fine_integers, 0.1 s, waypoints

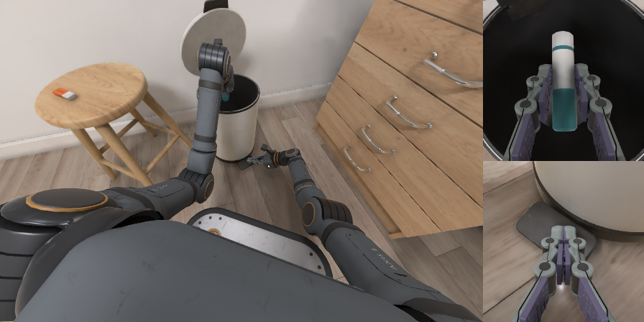R 553 119 34, 5 81 -58, 100 -6 1, 0. L 622 258 369, 64 20 -74, 36 -93 5, 24. Camera 116 22 734, 51 17 -85, 32 -95 0
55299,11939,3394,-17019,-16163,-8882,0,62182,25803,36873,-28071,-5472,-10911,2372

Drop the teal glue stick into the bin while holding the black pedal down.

54985,11709,2232,-17115,-16306,-8656,37,63116,24448,35250,-27887,-5065,-10762,1840
